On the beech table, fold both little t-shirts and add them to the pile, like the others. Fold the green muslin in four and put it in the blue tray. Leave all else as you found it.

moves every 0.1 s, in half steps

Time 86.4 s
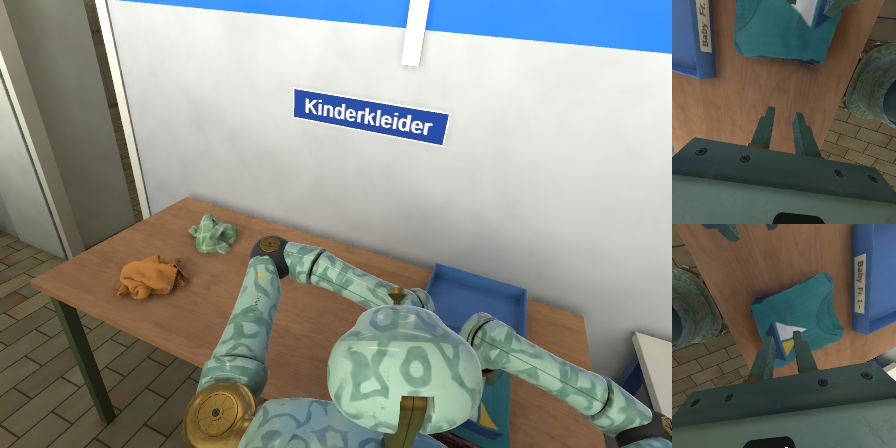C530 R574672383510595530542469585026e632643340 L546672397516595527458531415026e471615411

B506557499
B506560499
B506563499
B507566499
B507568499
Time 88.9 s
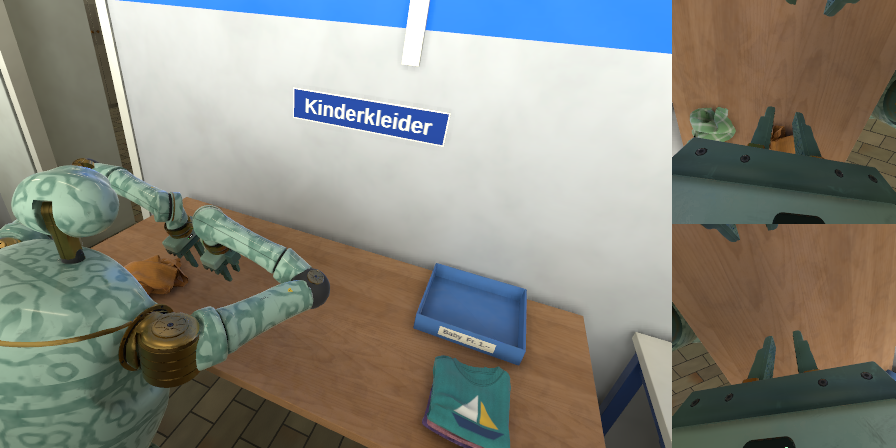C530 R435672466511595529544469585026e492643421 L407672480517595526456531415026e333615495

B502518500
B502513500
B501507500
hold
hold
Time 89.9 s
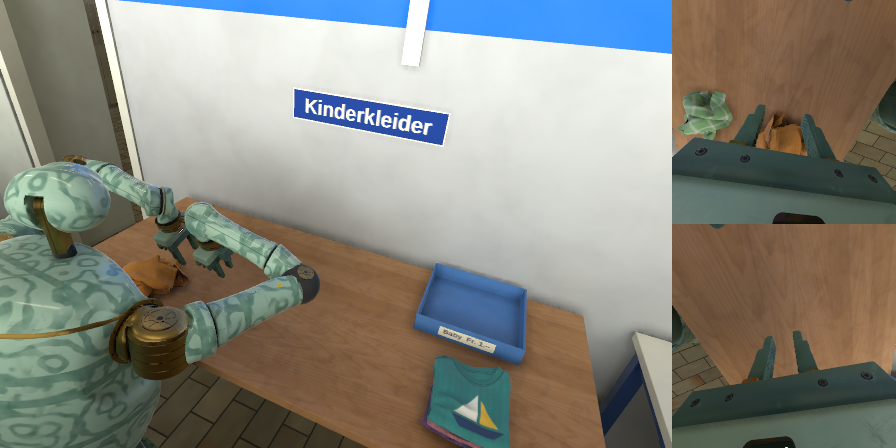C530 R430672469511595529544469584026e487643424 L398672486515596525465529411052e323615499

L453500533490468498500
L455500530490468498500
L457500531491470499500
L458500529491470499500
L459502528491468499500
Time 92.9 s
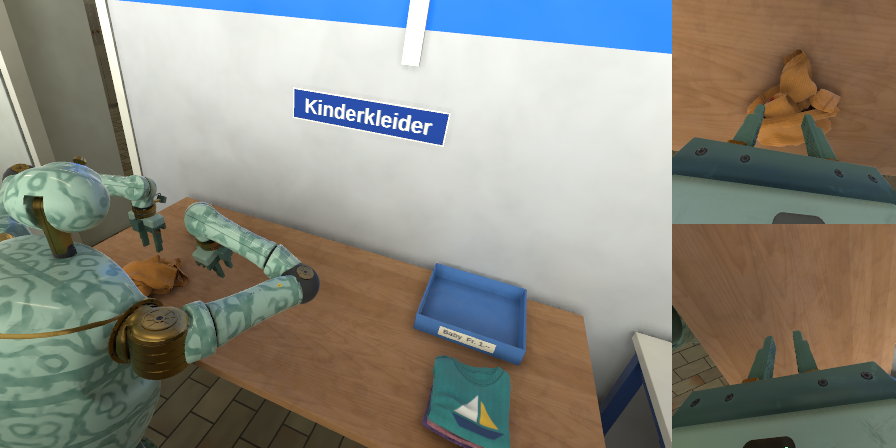C530 R430672469511595529544469584026e487643424 L357689515500600500589500454052e289622494

L497522498
L497542498
L496544499
L496538499
L497530498
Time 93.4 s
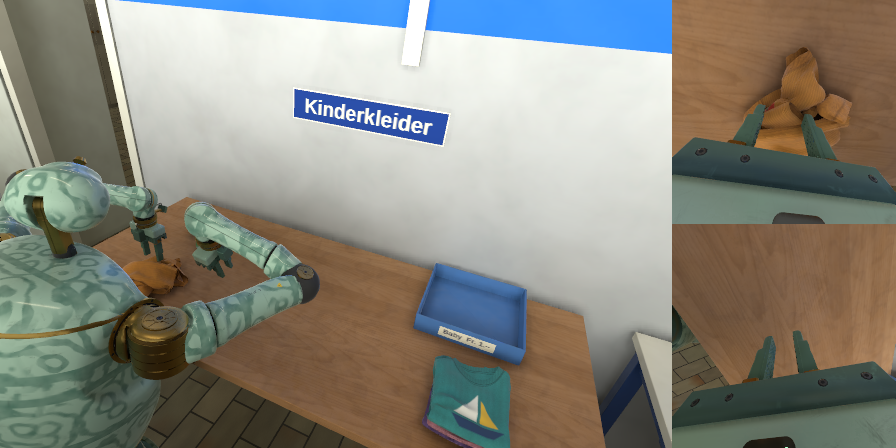C530 R430672469511595529544469584026e487643424 L356699515500600500589501454052e289627495

L499522497
L499516497
L498512499
hold
hold
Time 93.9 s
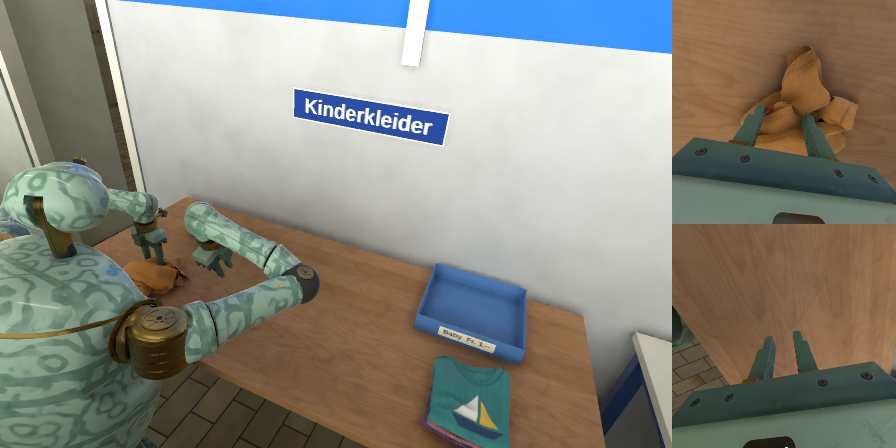C530 R430672469511595529544469584026e487643424 L356702515500600500589500454052e289629495

L501500498
hold
hold
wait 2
L498498499500500500492
hold
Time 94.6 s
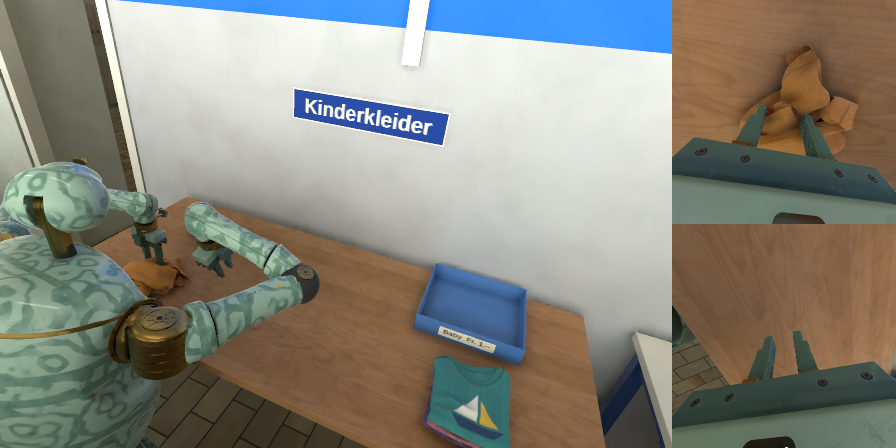C530 R430672469511595529544469584026e487643424 L356702514500600500589500454044e289629495

L500498500500500500492
L500500500500500500492
L500500500500500500492
L498498499500500500492
L499498497500500500492
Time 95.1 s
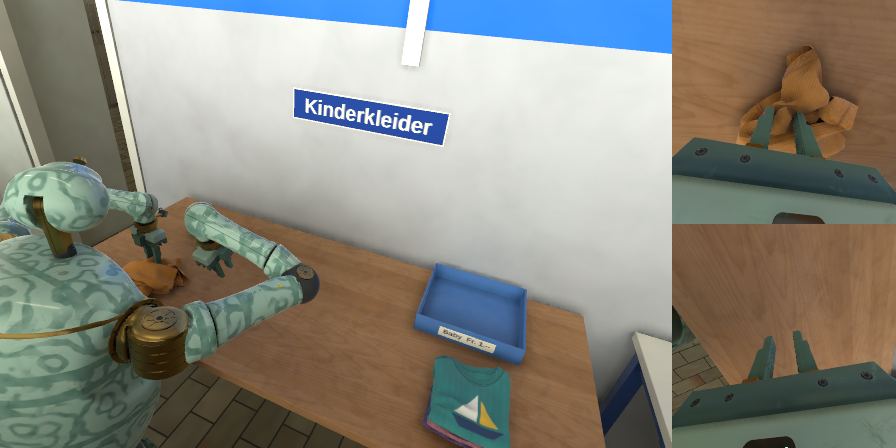C530 R430672469511595529544469584026e487643424 L356702515500600500589500454029e289629495

L501498498500500500492
L500500500500500500492
L500500500500500500492
L498500499500500500493
L499498497500500500495
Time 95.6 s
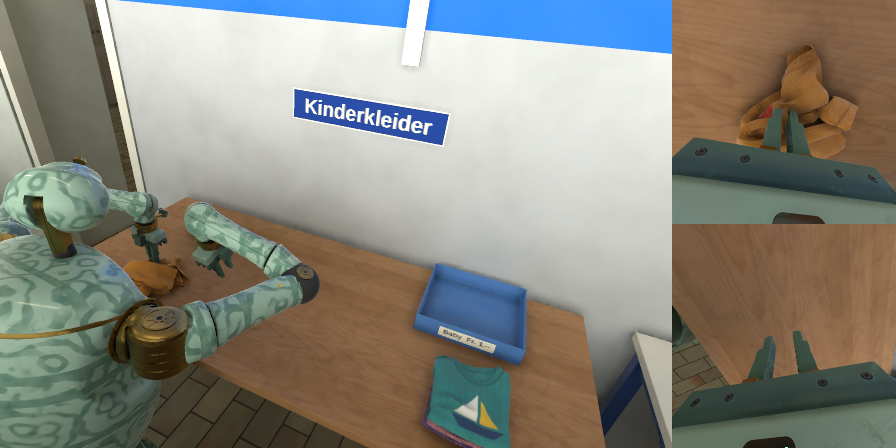C530 R430672469511595529544469584026e487643424 L356703515500600500589500454006e289629495

L501498498500500500497
L500498500500500500497
hold
hold
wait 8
L500482500504500498500
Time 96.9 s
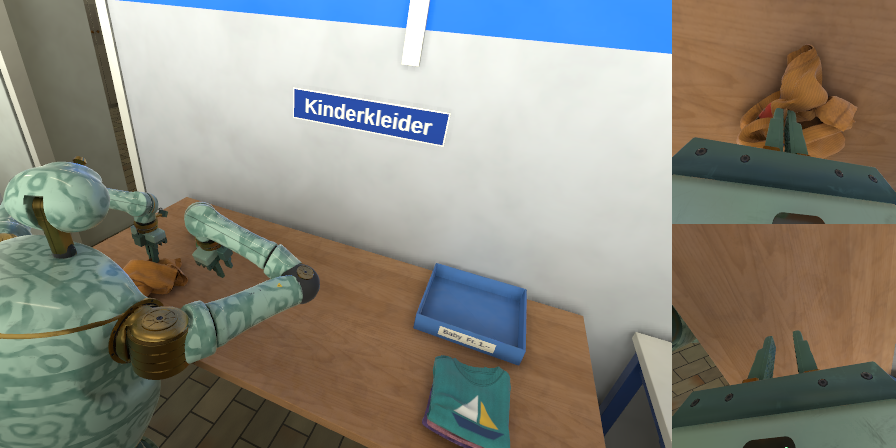C530 R430672469511595529544469584026e487643424 L356702515500600500589500454005e289629495

L501462503507500497500
L501452503508500496500
L503450502508500496500
L503448502509500494500
L503446502510500492500
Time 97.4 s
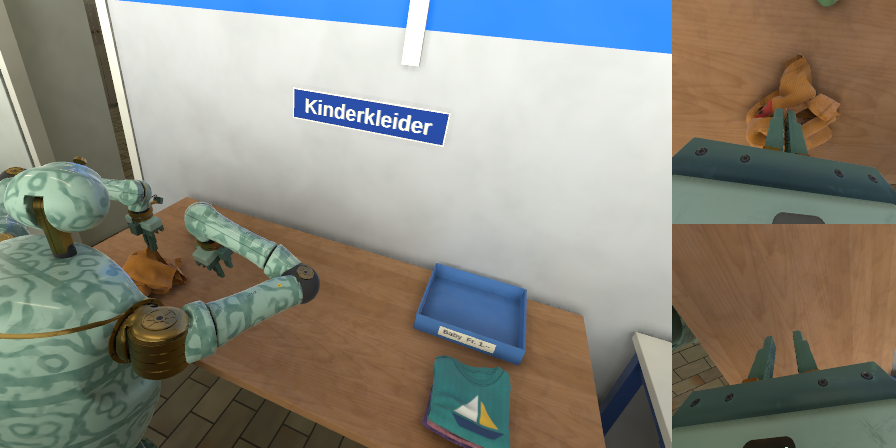C530 R430672469511595529544469584026e487643424 L356689516505600509589500454005e285624493

L503442502511500491500
L504438501512500489500
L506436499512500489500
L508434498514500487500
L510432500515500486500
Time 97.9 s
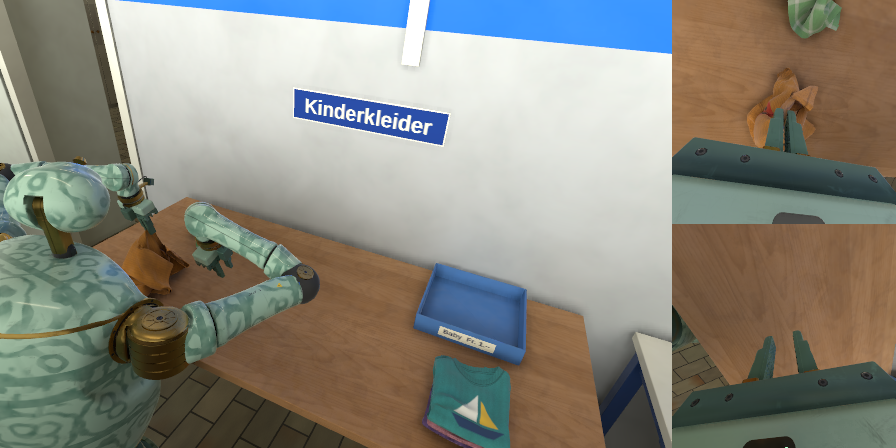C530 R430672469511595529544469584026e487643424 L358672516515597521588496454005e280620489

L511428498517500485500
L511426498517500485500
L511424498517498483500
L512420496518500481500
L512424496518500481500
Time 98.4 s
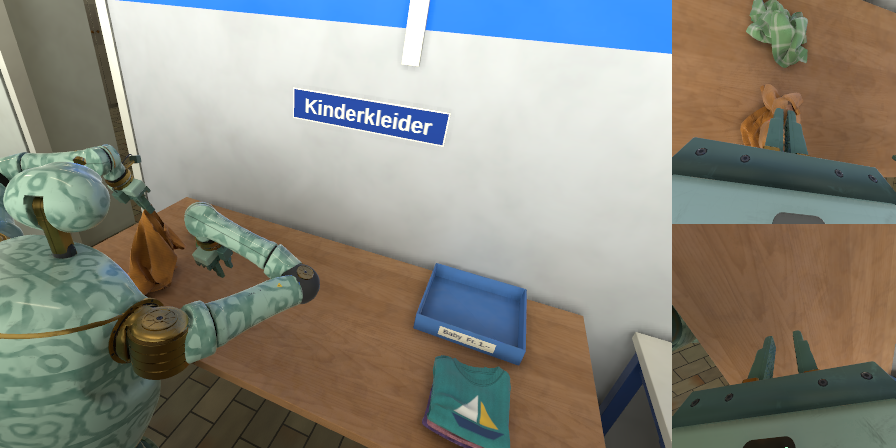C530 R430672469511595529544469584026e487643424 L361651516530588537588490453005e275616485

L508450496511500488500
L504482498503500495500
hold
hold
hold
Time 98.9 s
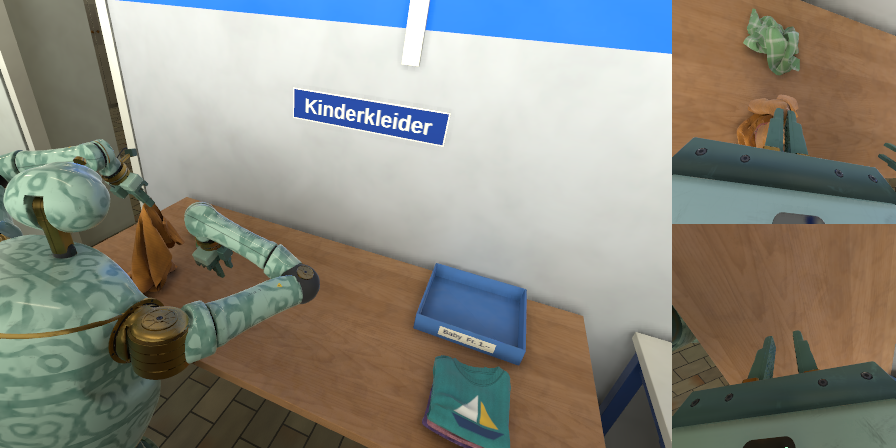C530 R430672469511595529544469584026e487643424 L362647516533586539587488453005e274615484

hold
hold
hold
hold
hold
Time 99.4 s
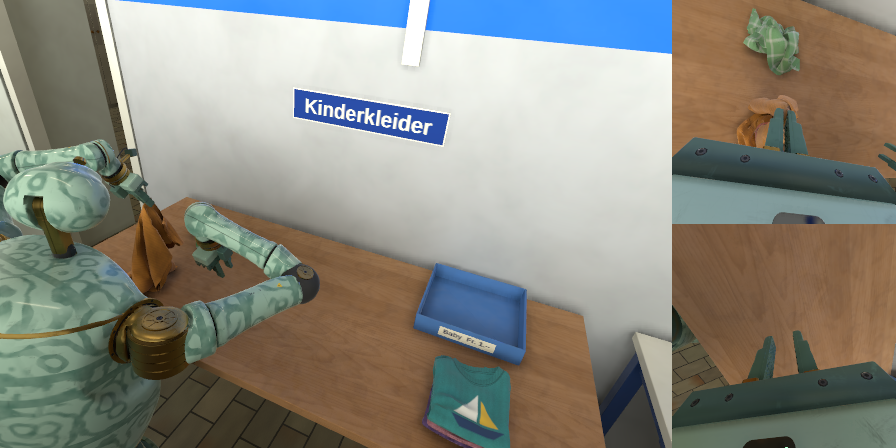C530 R430672469511595529544469584026e487643424 L362648515533586539587488453005e274615484

hold
hold
hold
hold
hold
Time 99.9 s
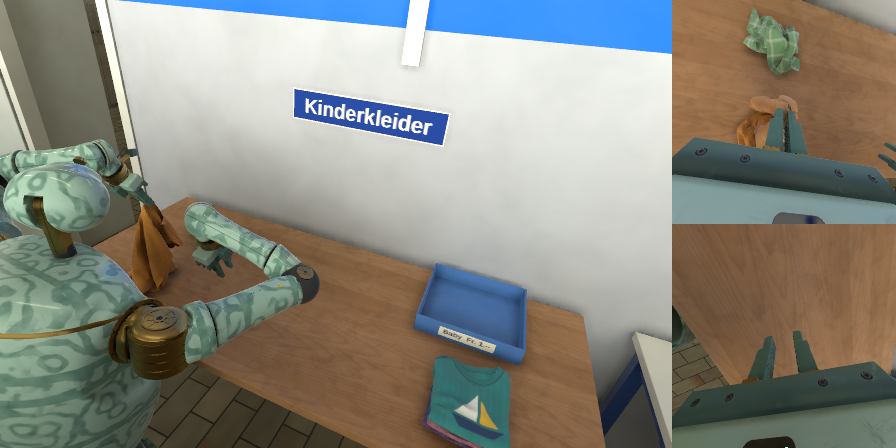C530 R430672469511595529544469584026e487643424 L362648515533586539587488453005e274615484

hold
hold
hold
hold
hold
